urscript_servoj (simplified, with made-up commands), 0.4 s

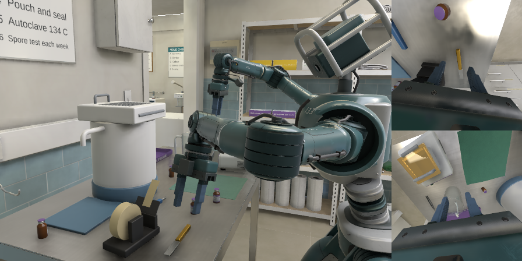R joints 125 35 -100 90 -67 96 -125, 476 -158 249, 11 0 -99, 2 100 1, 40. L joints 104 69 -101 122 -99 98 -56, 393 343 70, 10 27 -96, -95 31 -1, 53. Torso joints 370. Base. Camera 126 971 379, 36 -92 -17, -93 -36 1
right: servoj([2.1762, 0.6085, -1.7471, 1.5701, -1.1674, 1.6784, -2.1745])
right: rq_move(163)
left: servoj([1.8125, 1.2129, -1.7615, 2.1354, -1.7250, 1.7123, -0.9840])
left: rq_move(133)
set_torso([0.370])
set_base([0.000, 0.000, 0.0000])

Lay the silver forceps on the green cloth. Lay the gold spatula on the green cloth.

right: servoj([2.1057, 0.7148, -1.8244, 1.3877, -1.2982, 1.6113, -2.4735])
left: servoj([1.8156, 1.2125, -1.7599, 2.1348, -1.7211, 1.7147, -0.9859])
set_torso([0.368])
set_base([0.000, 0.000, -0.0001])
